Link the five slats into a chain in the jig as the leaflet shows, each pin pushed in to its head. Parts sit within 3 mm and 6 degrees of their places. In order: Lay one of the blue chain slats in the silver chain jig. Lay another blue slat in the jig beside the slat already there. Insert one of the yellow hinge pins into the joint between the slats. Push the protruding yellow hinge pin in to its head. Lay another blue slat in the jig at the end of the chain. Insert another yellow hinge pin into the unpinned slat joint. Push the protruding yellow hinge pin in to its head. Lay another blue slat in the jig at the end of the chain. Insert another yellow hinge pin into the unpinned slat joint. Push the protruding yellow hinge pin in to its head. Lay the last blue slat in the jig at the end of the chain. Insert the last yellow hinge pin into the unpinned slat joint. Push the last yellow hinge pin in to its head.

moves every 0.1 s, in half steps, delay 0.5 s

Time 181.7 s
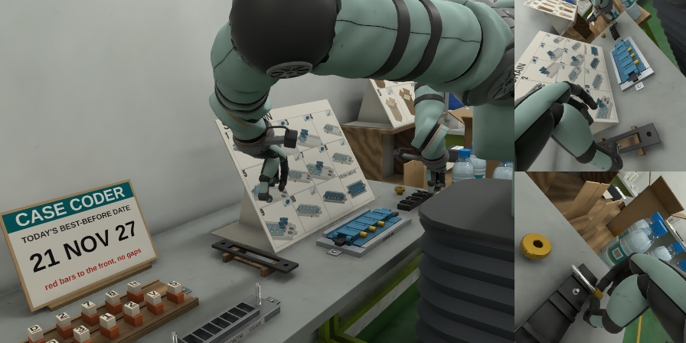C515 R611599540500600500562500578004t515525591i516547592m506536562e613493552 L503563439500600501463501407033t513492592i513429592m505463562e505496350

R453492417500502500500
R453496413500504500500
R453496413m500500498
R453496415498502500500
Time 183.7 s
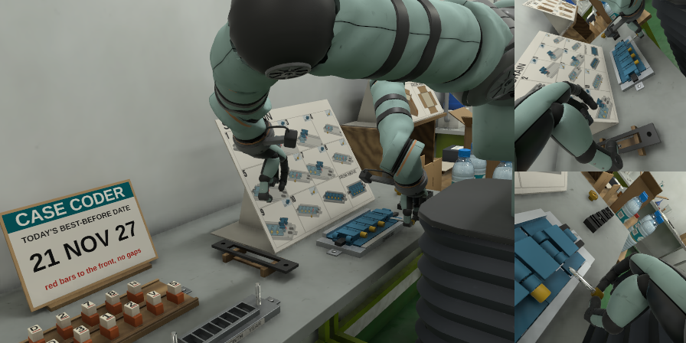C515 R578597483500600500566500575003t514526590i516546591m506538553e576507517 L503563439500600501463501407033t513492592i513429592m505463562e505496351

R500498504
R500498504
R498498504
R498498504
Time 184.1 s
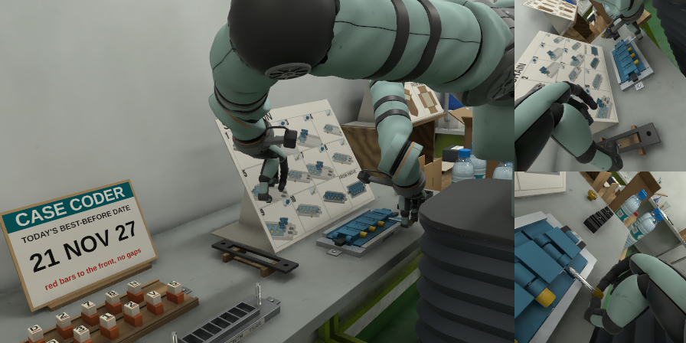C515 R577598483498600502568500573003t514526590i516546591m506538553e576507517 L503563439500600501463501407033t513492592i513429592m505463562e505496351

R498496504
hold
R502498500
hold
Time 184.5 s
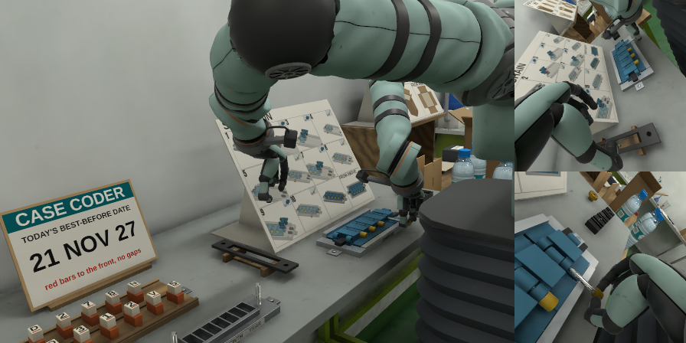C515 R577598484498600502568500573003t514526590i516546591m506538553e576507517 L503563439500600501463501407033t513492592i513429592m505463562e505496351

hold
R498496500
R494496500
R494498502
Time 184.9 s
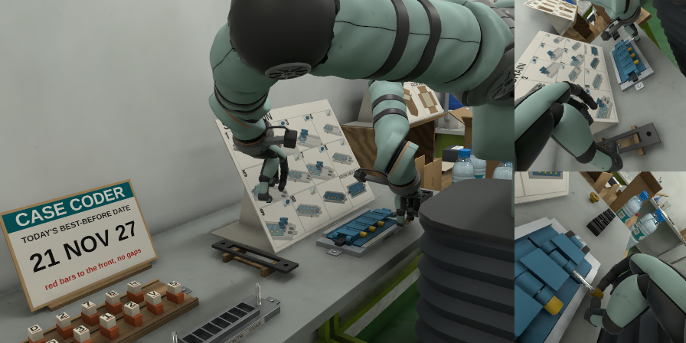C515 R576598485498600502568500573003t514526590i516546591m506538553e576507517 L503563439500600501463501407033t513492592i513429592m505463562e505496351

R496498506
R498496508
R500496506
R498498506i501495498
R494498506
